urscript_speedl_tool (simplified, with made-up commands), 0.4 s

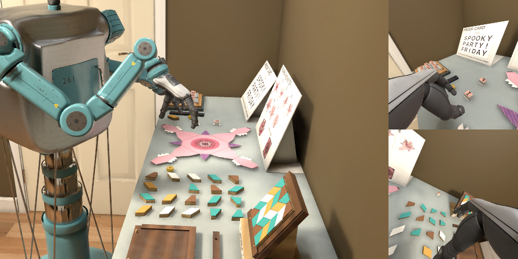R -36 476 1238, 0 100 0, 86 0 -52, 96, tips 15 -12 123, 21 106 124, 4 106 125. L -37 650 1816, 48 87 -13, -28 1 -96, 17, tips 15 -24 125, 16 -69 126, 7 -44 74. Base. Camera 733, 1 38 93, 100 -3 0

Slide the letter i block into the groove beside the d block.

right: speedl(in_tool([0.000, 0.000, 0.000, 0.00, 0.00, 0.00]), a=5)
right: rq_move(0)
right: set_thumb([0.000, 0.000, 0.000])
right: set_index([0.000, 0.000, 0.000])
right: set_middle([0.000, 0.000, 0.000])
left: speedl(in_tool([0.000, 0.000, 0.000, 0.00, 0.00, 0.00]), a=5)
left: rq_move(210)
left: set_thumb([0.000, 0.000, 0.000])
left: set_index([0.000, 0.000, 0.000])
left: set_middle([0.000, 0.000, 0.000])
set_base([0.000, 0.007, 0.005])
